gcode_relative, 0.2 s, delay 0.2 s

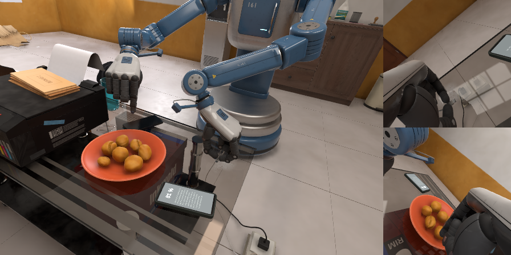R 890 -234 112, 24 14 -96, 82 50 28, 0, tips 29 63 114, 25 68 177, 9 62 106, -14 57 94, -31 55 85. L 850 106 -1, 1 6 -100, -5 -100 -6, 0, tips 24 -52 155, 26 -78 156, 9 -62 94, -14 -59 83, -30 -58 75. Camera 1420 233 474, -78 -33 -53, -44 89 9

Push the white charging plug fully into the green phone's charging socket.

T2 G91 G1 X0.9 Y-0.6 Z11.7
T2 M100 (ring) -0.3 -1.6 -0.7
T2 M100 (little) -0.3 -0.9 -1.5
